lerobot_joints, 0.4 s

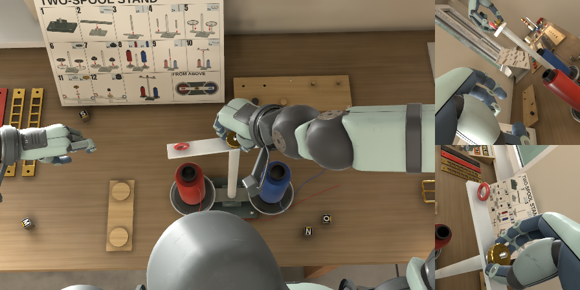R joints 145 25 66 133 41 -3 -20, 372 0 1163, -1 0 -100, 72 69 -1, 21, tips 13 22 104, 21 56 106, 4 55 105, -8 35 47. L joints 133 91 45 111 45 -47 -129, 382 280 1072, 9 -41 -91, -19 89 -42, 23, tips 14 -14 91, 14 -64 91, 5 -36 62, -8 -34 55. Torso joints 823. Base. Camera 77 30 1935, 35 0 -94, -3 -100 -1
{"right_j1.pos": 144.7, "right_j2.pos": 25.0, "right_j3.pos": 66.0, "right_j4.pos": 132.6, "right_j5.pos": 41.5, "right_j6.pos": -2.7, "right_j7.pos": -20.2, "right_grip.pos": 26, "right_thumb_x.pos": 13.2, "right_thumb_y.pos": 21.8, "right_thumb_z.pos": 104.3, "right_index_x.pos": 21.3, "right_index_y.pos": 56.1, "right_index_z.pos": 105.6, "right_middle_x.pos": 4.2, "right_middle_y.pos": 55.3, "right_middle_z.pos": 105.0, "right_ring_x.pos": -8.2, "right_ring_y.pos": 35.4, "right_ring_z.pos": 47.1, "left_j1.pos": 133.4, "left_j2.pos": 91.3, "left_j3.pos": 44.7, "left_j4.pos": 111.1, "left_j5.pos": 44.6, "left_j6.pos": -47.3, "left_j7.pos": -128.6, "left_grip.pos": 29, "left_thumb_x.pos": 13.6, "left_thumb_y.pos": -14.3, "left_thumb_z.pos": 90.5, "left_index_x.pos": 13.6, "left_index_y.pos": -63.9, "left_index_z.pos": 91.4, "left_middle_x.pos": 5.2, "left_middle_y.pos": -36.2, "left_middle_z.pos": 62.1, "left_ring_x.pos": -8.2, "left_ring_y.pos": -33.9, "left_ring_z.pos": 55.2, "t1.pos": 823.5, "forward.pos": 0.0, "left.pos": 0.0, "turn_left.pos": 0.0}

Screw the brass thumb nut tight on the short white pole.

{"right_j1.pos": 153.6, "right_j2.pos": 2.5, "right_j3.pos": 70.0, "right_j4.pos": 129.0, "right_j5.pos": 60.3, "right_j6.pos": -10.8, "right_j7.pos": 36.3, "right_grip.pos": 9, "right_thumb_x.pos": 15.3, "right_thumb_y.pos": 36.4, "right_thumb_z.pos": 100.4, "right_index_x.pos": 18.4, "right_index_y.pos": 46.5, "right_index_z.pos": 102.7, "right_middle_x.pos": 4.9, "right_middle_y.pos": 48.6, "right_middle_z.pos": 102.0, "right_ring_x.pos": -8.2, "right_ring_y.pos": 36.4, "right_ring_z.pos": 46.2, "left_j1.pos": 133.3, "left_j2.pos": 91.3, "left_j3.pos": 44.7, "left_j4.pos": 111.2, "left_j5.pos": 44.5, "left_j6.pos": -47.2, "left_j7.pos": -128.5, "left_grip.pos": 29, "left_thumb_x.pos": 13.5, "left_thumb_y.pos": -14.4, "left_thumb_z.pos": 90.5, "left_index_x.pos": 13.2, "left_index_y.pos": -64.0, "left_index_z.pos": 91.8, "left_middle_x.pos": 5.2, "left_middle_y.pos": -36.2, "left_middle_z.pos": 62.2, "left_ring_x.pos": -8.2, "left_ring_y.pos": -33.9, "left_ring_z.pos": 55.3, "t1.pos": 823.7, "forward.pos": 0.0, "left.pos": 0.1, "turn_left.pos": 0.0}
